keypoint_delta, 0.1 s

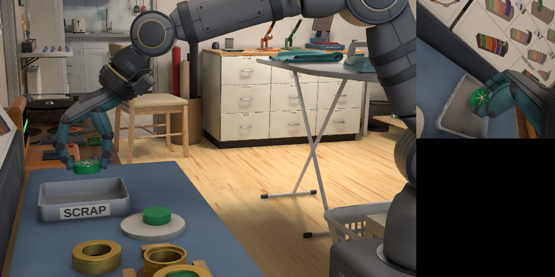R -182 212 752, 0 100 0, -100 0 -3, 35, tips 13 14 105, 18 61 105, 3 61 105. Camera 306, 0 23 97, 100 -1 0

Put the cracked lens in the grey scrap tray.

R493524511484500500514500503t501510499i500493499m500497499
